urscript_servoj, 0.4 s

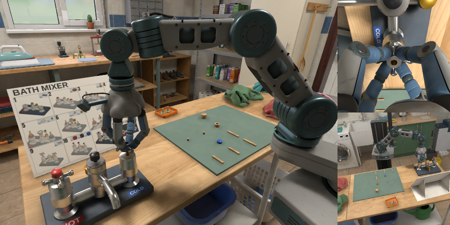R joints -23 -45 36 66 1 77 100, 386 505 164, 0 0 -100, 85 -53 0, 18, tips 0 -19 157, 19 0 157, 0 19 157, -19 0 157. Torso joints 572. Base. Camera -105 592 478, 84 -36 -41, -39 -92 2
servoj([-0.4065, -0.7920, 0.6330, 1.1586, 0.0108, 1.3462, 1.7445])
rq_move(226)
set_thumb([0.000, -0.019, 0.157])
set_index([0.019, 0.000, 0.157])
set_middle([0.000, 0.019, 0.157])
set_ring([-0.019, 0.000, 0.157])
set_torso([0.572])
set_base([0.000, 0.000, 0.0000])

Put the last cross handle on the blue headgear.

servoj([-0.3997, -0.8008, 0.6441, 1.1782, 0.0092, 1.3155, 1.7481])
rq_move(249)
set_thumb([0.000, -0.007, 0.151])
set_index([0.001, 0.000, 0.148])
set_middle([-0.001, -0.001, 0.147])
set_ring([-0.004, 0.000, 0.150])
